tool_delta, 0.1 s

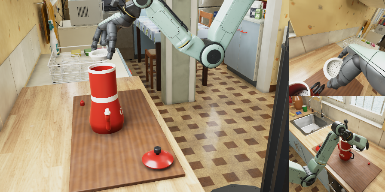R -174 282 1090, -32 91 -26, -64 -1 77, 64, tips 19 1 149, 20 114 150, 8 54 76, -14 52 67. Camera 538, -1 40 92, 100 4 0

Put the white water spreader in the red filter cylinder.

R531460490503496496485t501512501i501488502m500500500r500500500
